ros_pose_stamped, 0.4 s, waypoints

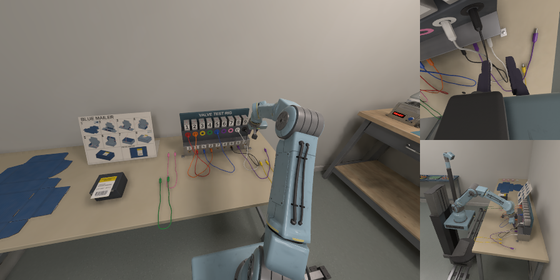R 696 -202 175, 34 -4 -94, -9 -100 0, 26. Base. Camera 25 170 671, 78 -14 -61, -17 -99 0
pose: {position: {x: 0.6965, y: -0.2022, z: 0.1749}, orientation: {x: 0.984, y: -0.046, z: 0.173, w: 0.010}}
gripper: {position: 0.0256}
base: {forward: 0.0000, left: 0.0000, turn_left: 0.000}

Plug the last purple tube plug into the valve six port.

pose: {position: {x: 0.6865, y: -0.2838, z: 0.1359}, orientation: {x: 0.983, y: -0.048, z: 0.175, w: 0.009}}
